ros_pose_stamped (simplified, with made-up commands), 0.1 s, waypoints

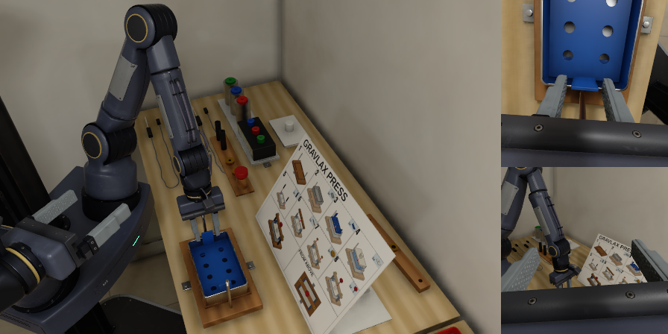R 357 -175 497, 14 99 -7, 97 -13 19, 110. L 353 135 79, 14 -16 -98, -76 -65 0, 42. Base. Camera 774 -526 993, -30 68 -67, 93 36 -5
right_pose: {position: {x: 0.3574, y: -0.1752, z: 0.4971}, orientation: {x: -0.504, y: -0.529, z: -0.556, w: 0.396}}
right_gripper: {position: 0.1100}
left_pose: {position: {x: 0.3528, y: 0.1346, z: 0.0789}, orientation: {x: 0.903, y: -0.417, z: 0.096, w: 0.044}}
left_gripper: {position: 0.0416}
base: {forward: 0.0000, left: 0.0000, turn_left: 0.000}

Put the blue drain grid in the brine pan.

right_pose: {position: {x: 0.3574, y: -0.1745, z: 0.4972}, orientation: {x: -0.504, y: -0.530, z: -0.556, w: 0.395}}
left_pose: {position: {x: 0.3519, y: 0.1346, z: 0.0783}, orientation: {x: 0.905, y: -0.412, z: 0.099, w: 0.049}}
left_gripper: {position: 0.0461}
base: {forward: 0.0002, left: 0.0004, turn_left: 0.000}
